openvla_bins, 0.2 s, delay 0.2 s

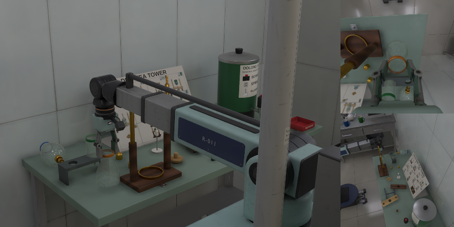R -213 128 1564, 0 94 33, -77 21 -61, 47. Base. Camera 791, 0 -94 -33

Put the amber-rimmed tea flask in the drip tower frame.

165 122 130 128 128 128 98 128 128 128
